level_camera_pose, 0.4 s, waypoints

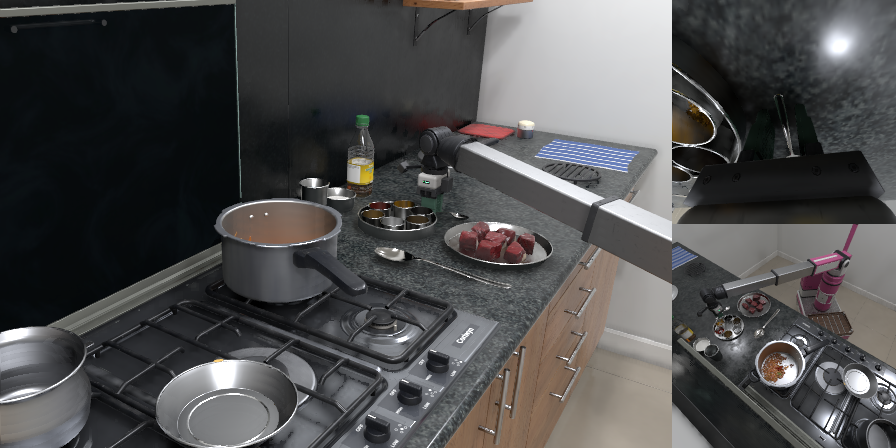R 271 612 1631, 1 100 -1, 52 1 85, 28. Camera 622, 1 38 93, 100 -3 0
R568653658501600499552501585028

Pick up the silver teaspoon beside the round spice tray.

hold
